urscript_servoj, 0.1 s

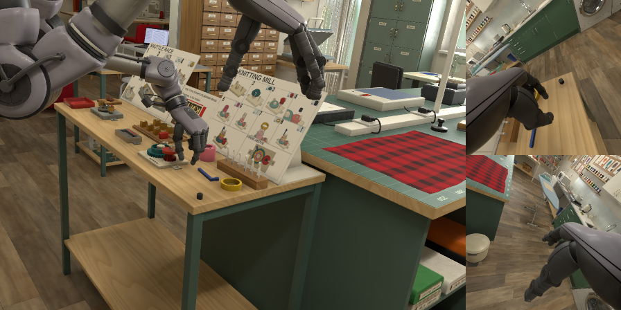R joints 5 3 135 2 -102 2, 429 -279 388, 1 0 -100, 100 -1 1, 96, tips 15 -12 123, 26 105 124, 5 106 125, -16 106 122, -40 102 103. L joints -15 12 97 41 -53 -49, 353 265 75, 2 -3 -100, -77 63 -3, 17, tips 15 -24 124, 22 -68 125, 5 -44 74, -11 -40 66, -27 -37 59. Torso joints 742. Base. Camera 302 -865 496, 14 93 -33, 99 -12 9
servoj([0.0825, 0.0549, 2.3589, 0.0432, -1.7838, 0.0428]) # right
rq_move(0) # right
set_thumb([0.015, -0.012, 0.123]) # right
set_index([0.026, 0.105, 0.124]) # right
set_middle([0.005, 0.106, 0.125]) # right
set_ring([-0.016, 0.106, 0.122]) # right
set_little([-0.040, 0.102, 0.103]) # right
servoj([-0.2685, 0.2109, 1.6929, 0.7196, -0.9261, -0.8623]) # left
rq_move(211) # left
set_thumb([0.015, -0.024, 0.124]) # left
set_index([0.022, -0.068, 0.125]) # left
set_middle([0.005, -0.044, 0.074]) # left
set_ring([-0.011, -0.040, 0.066]) # left
set_little([-0.027, -0.037, 0.059]) # left
set_torso([0.742])
set_base([0.000, 0.000, 0.0000])

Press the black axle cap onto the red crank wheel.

servoj([0.0829, 0.0566, 2.3587, 0.0457, -1.7840, 0.0447]) # right
servoj([-0.1187, 0.1822, 1.5687, 0.8498, -1.1840, -1.2436]) # left
rq_move(210) # left
set_thumb([0.015, -0.025, 0.124]) # left
set_index([0.022, -0.069, 0.126]) # left
set_middle([0.005, -0.044, 0.075]) # left
set_ring([-0.011, -0.041, 0.066]) # left
set_base([0.000, 0.000, -0.0003])
